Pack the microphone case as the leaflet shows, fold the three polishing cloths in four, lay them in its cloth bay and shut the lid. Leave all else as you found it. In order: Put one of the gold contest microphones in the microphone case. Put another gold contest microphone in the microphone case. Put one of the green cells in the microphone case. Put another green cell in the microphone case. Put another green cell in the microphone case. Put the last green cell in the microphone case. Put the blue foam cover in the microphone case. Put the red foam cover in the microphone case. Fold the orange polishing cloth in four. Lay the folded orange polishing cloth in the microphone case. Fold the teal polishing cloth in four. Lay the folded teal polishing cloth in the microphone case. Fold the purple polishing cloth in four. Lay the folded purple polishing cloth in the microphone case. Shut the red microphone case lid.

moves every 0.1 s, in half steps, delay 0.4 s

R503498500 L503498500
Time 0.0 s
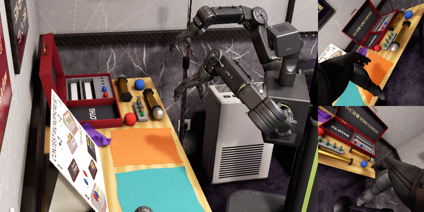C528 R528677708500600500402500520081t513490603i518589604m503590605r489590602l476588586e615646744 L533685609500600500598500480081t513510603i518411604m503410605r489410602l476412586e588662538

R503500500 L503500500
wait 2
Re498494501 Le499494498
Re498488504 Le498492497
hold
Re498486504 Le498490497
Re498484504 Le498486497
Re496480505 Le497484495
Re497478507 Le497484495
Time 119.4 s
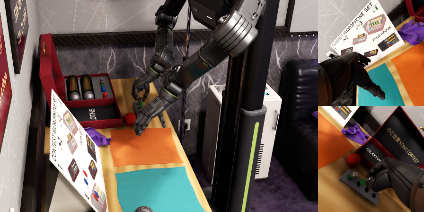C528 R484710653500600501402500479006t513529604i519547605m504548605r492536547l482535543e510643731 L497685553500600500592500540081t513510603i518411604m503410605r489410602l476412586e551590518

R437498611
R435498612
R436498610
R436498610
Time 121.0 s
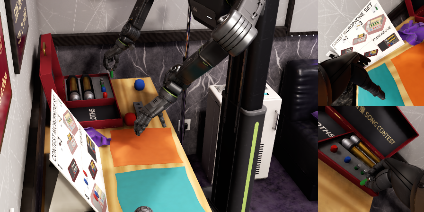C528 R444705720500600500402500478006t512529604i519547605m504548605r492536547l482535543e500601755 L497685553500600500592500540081t513510603i518411604m503410605r489410602l476412586e551590518

R488516497
R499516498
R502516499
R503512500
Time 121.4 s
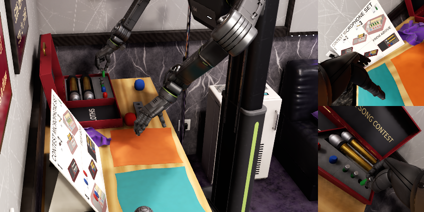C528 R434707723500600500402500478006t512529604i519547605m504548605r492536547l482535543e497606752 L497685553500600500592500540081t513510603i518411604m503410605r489410602l476412586e551590518

hold
hold
hold
hold
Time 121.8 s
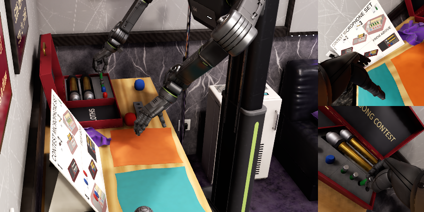C528 R432711723500600500402500478006t512529604i519547605m504548605r492536547l482535543e497609751 L497685553500600500592500540081t513510603i518411604m503410605r489410602l476412586e551590518

hold
R503496498
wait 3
R503498498
R505500497
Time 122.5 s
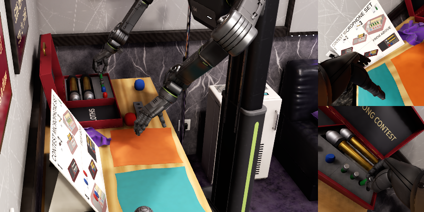C528 R432712723500600500402500478006t512529604i519547605m504548605r492536547l482535543e497610750 L497685553500600500592500540081t513510603i518411604m503410605r489410602l476412586e551590518

hold
R503502498
R502502499
R502504499
R503504500
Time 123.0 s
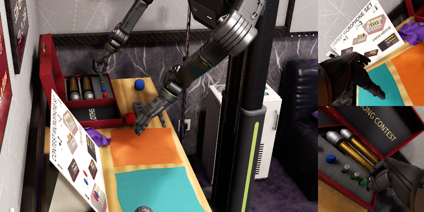C528 R432711722500600501402500479006t512529604i519547605m504548605r492536547l482535543e497610750 L497685553500600500592500540081t513510603i518411604m503410605r489410602l476412586e551590518

R503504500
hold
hold
hold
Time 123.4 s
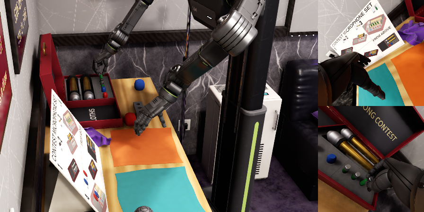C528 R432712722500600500402500478006t512529604i519547605m504548605r492536547l482535543e497611750 L497685553500600500592500540081t513510603i518411604m503410605r489410602l476412586e551590518

R503502500
R503506500
R503510500
R502510499
R502510499
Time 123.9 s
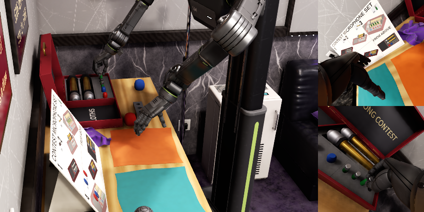C528 R432713722500600500402500478006t512529604i519547605m504548605r492536547l482535543e497612750 L497685553500600500592500540081t513510603i518411604m503410605r489410602l476412586e551590518

R503510500
R503510500
R504510499
Rt500515495i499492497m500491496
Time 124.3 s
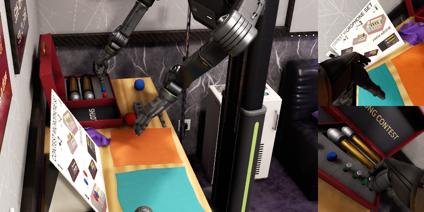C528 R432715722500600500402500478006t512529604i519547605m504548605r492536547l482535543e497613749 L497685553500600500592500540081t513510603i518411604m503410605r489410602l476412586e551590518

hold
hold
hold
Rt501508498i499496499m500495498
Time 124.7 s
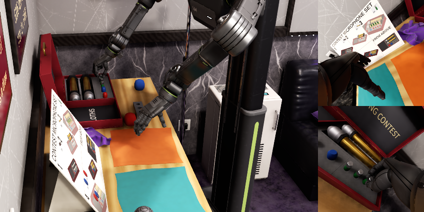C528 R432717722500600500402500478006t512529604i519547605m504548605r492536547l482535543e497615748 L497685553500600500592500540081t513510603i518411604m503410605r489410602l476412586e551590518

Rt501500500i500501500m500499500
Rt500499500m500501500
Rt500499500i500502500m500502500
Rt500499500i500502500m500502500
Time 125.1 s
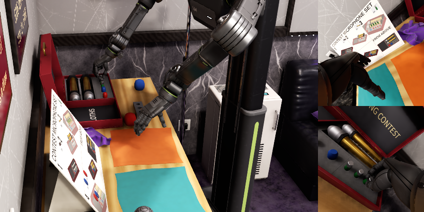C528 R432717722500600500402500478006t511529604i520546605m505548605r492536547l482535543e497615748 L497685553500600500592500540081t513510603i518411604m503410605r489410602l476412586e551590518

Rt500498500i500503500m500503500
Rt501492500i500511500m500509500r500499503l500499502
hold
Rr500498506l501498504
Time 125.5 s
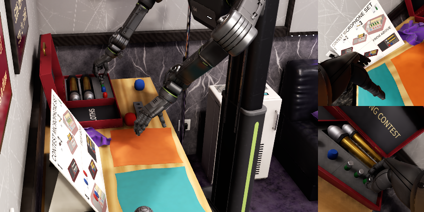C528 R432717722500600500402500478010t511527604i520548605m505550606r492536547l482535543e497615748 L497685553500600500592500540081t513510603i518411604m503410605r489410602l476412586e551590518

Rt501498500r500499504l500499502
Rl501498503
Rr500500502
Rl501499502
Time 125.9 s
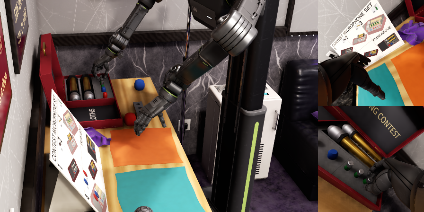C528 R432717722500600500402500478026t512520604i520558605m505559606r492535549l481534545e497615748 L497685553500600500592500540081t513510603i518411604m503410605r489410602l476412586e551590518

Rr500500502
R502492499m501500499
R502478499l500501501
R503464500
R504458499
R504464499r500499501
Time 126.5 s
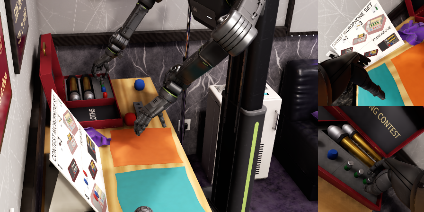C528 R432717722500600500402500478028t513519604i520559605m505560606r492534554l483532549e497615748 L497685553500600500592500540081t513510603i518411604m503410605r489410602l476412586e551590518

hold
hold
hold
hold
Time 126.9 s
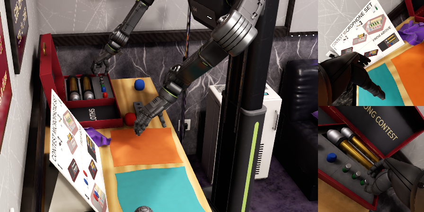C528 R432712722500600501402500478028t513519604i520559605m506560605r492534555l482533550e497611750 L497685553500600500592500540081t513510603i518411604m503410605r489410602l476412586e551590518

R527498466e500498500
R553496430
R572496402498498501500
R578496395
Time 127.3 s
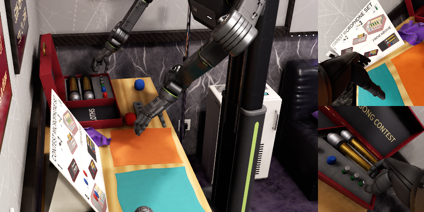C528 R433710722500600501402500478028t513519604i520559605m506560605r492533556l482533550e497609751 L497685553500600500592500540081t513510603i518411604m503410605r489410602l476412586e551590518

R578496395
R578496395
R576496397
R576496397e504548478
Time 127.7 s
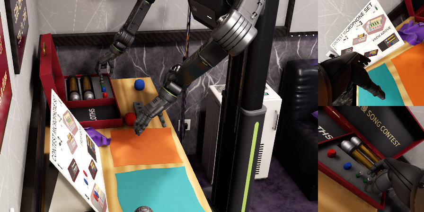C528 R441710710500600500402500478028t513519604i520559605m506560605r492533556l482533550e498609751 L497685553500600500592500540081t513510603i518411604m503410605r489410602l476412586e551590518

R576496397
R576498397
R576498397
R576498397
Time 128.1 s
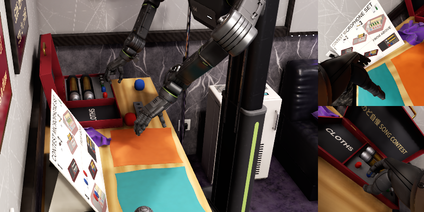C528 R454709691500600500402500478028t513519604i520559605m506560605r492533556l482533550e500615750 L497685553500600500592500540081t513510603i518411604m503410605r489410602l476412586e551590518

R576496397
R576496397e519572437
R576498397e520570432
R572498402t500501500i500499500m500499500
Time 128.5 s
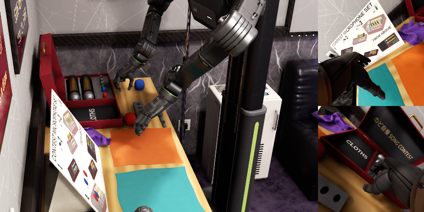C528 R466709673500600500402500478028t513519604i520559605m506560605r492533556l482533550e501626744 L497685553500600500592500540081t513510603i518411604m503410605r489410602l476412586e551590518

R560506423t500505499i500498500r500500499
R545516446t500502500
R528524470t500503500m500499500
R518528487t501508498i499496499m500496499r500501498l500500499
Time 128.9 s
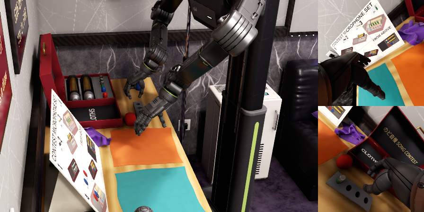C528 R479708654500600500402500478028t513519604i520559605m506560605r492533556l482533550e505639733 L497685553500600500592500540081t513510603i518411604m503410605r489410602l476412586e551590518

R509526496t500501500i500499500m499500500r499500500l500500501
R504524499t500497501i500501501m500500501l500500501
R501522502i500502501m500501501
R501520502i500501500r500500501
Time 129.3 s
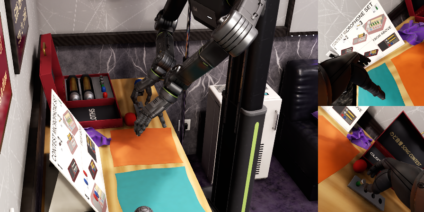C528 R486711644500600500403500478023t513522604i520557605m506558605r492533555l482533550e509647724 L497685553500600500592500540081t513510603i518411604m503410605r489410602l476412586e551590518

Rt500499500
R501506502
hold
hold
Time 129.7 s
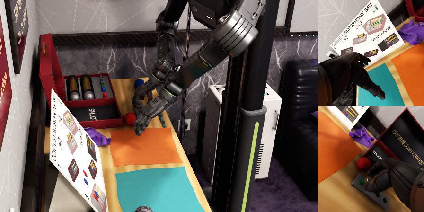C528 R487716644500600500403500478024t513522605i520558606m505558605r491533555l482533550e511649722 L497685553500600500592500540081t513510603i518411604m503410605r489410602l476412586e551590518

hold
hold
hold
R500498503
R500500503
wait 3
Rt500503500i500497500m500497500
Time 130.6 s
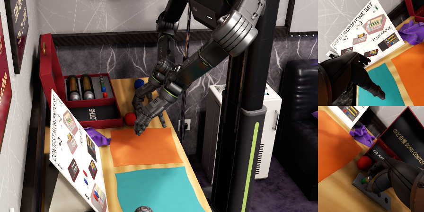C528 R487717644500600500403500478024t513521605i520557605m505558605r491534556l482533550e511649722 L497685553500600500592500540081t513510603i518411604m503410605r489410602l476412586e551590518

Rt500505500i500495500m500495500
Rt500505500m500495500
Rt500505500i500495500m500495500
Rt500504500i500495500m500495500
Rt500504500i500495500m500495500
Rt500505500i500495500m500495500
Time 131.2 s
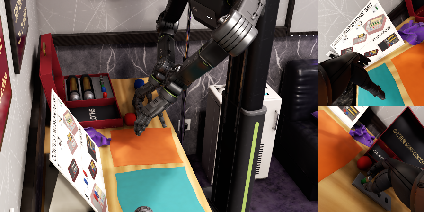C528 R487717644500600500403500478019t513523605i520555605m505555605r491534556l482533550e511649722 L497685553500600500592500540081t513510603i518411604m503410605r489410602l476412586e551590518

Rt500502499i500499499m500499499
Rt501509497i499496498m500497498r500500499l500500499
Rt501515494i498493497m499494496r500500497l500500498
Rt502519493i498491497m499492496l501500498
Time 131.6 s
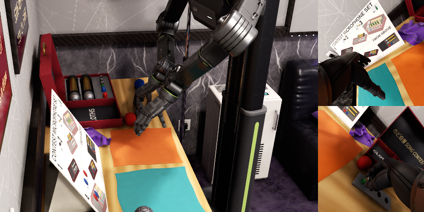C528 R487717644500600500403500478010t513528605i520550606m505550606r491534556l482533550e511649722 L497685553500600500592500540081t513510603i518411604m503410605r489410602l476412586e551590518

Rl501500498
Rt502516494r500500498l501500498
Ri498490496m500492496r500500498
Rr500500498l500500498
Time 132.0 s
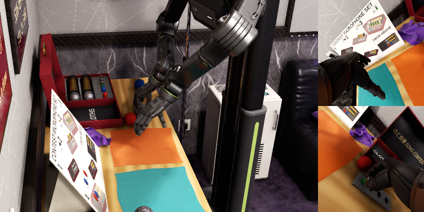C528 R487717644500600500403500478008t513529605i520549605m506549605r491534555l482533550e511649722 L497685553500600500592500540081t513510603i518411604m503410605r489410602l476412586e551590518

hold
Rr500500498l500500498
hold
hold
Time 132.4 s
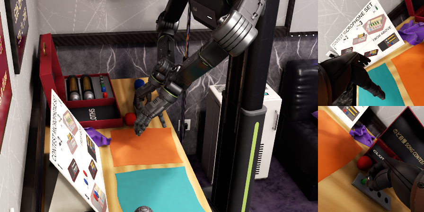C528 R487717644500600500403500478006t513530604i520549605m505548605r492533552l482533547e511649722 L497685553500600500592500540081t513510603i518411604m503410605r489410602l476412586e551590518

R501488502r500501498l500501498
R501478502
R501472502
R501470502e486492508
R498462504
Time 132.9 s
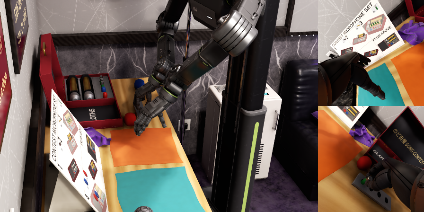C528 R487717644500600500403500478006t513530604i520549605m505548605r492533549l482533545e511649722 L497685553500600500592500540081t513510603i518411604m503410605r489410602l476412586e551590518

R496454508t501516494r500501499l500501499
R487454524
R477464543
R463478573
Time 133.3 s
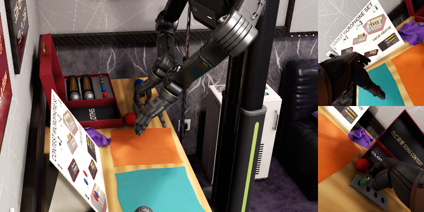C528 R487712644500600500403500478006t513530604i520549605m505548605r492534548l482534543e510648723 L497685553500600500592500540081t513510603i518411604m503410605r489410602l476412586e551590518

R451490596r500501500
R443496609
R441498613e473410573
R441498613
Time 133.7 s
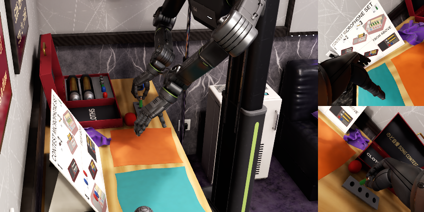C528 R484705649500600500403500478006t512530604i520549605m505548605r492535547l481535542e508644728 L497685553500600500592500540081t513510603i518411604m503410605r489410602l476412586e551590518

R441498613
R441500613
R442498612
R441498613
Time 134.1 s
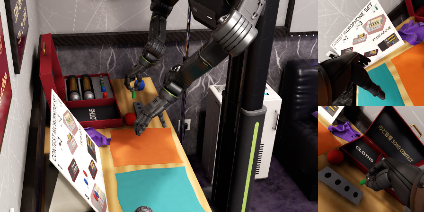C528 R474705668500600500403500478006t512530604i520549605m505548605r492536547l481535542e504631741 L497685553500600500592500540081t513510603i518411604m503410605r489410602l476412586e551590518

R442498615
R441498613
R442498612
R442498612
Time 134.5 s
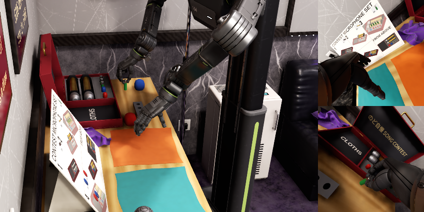C528 R464705688500600500403500478006t512530604i520549605m505548605r492536547l481535542e502615750 L497685553500600500592500540081t513510603i518411604m503410605r489410602l476412586e551590518

R442498612
R441498611
R441500603
R443504578
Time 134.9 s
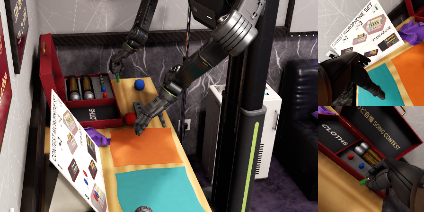C528 R453705708500600499403500478006t512530604i520549605m505548605r492536547l481535542e501604755 L497685553500600500592500540081t513510603i518411604m503410605r489410602l476412586e551590518

R442506549
R440510519
R442512502
R455514493
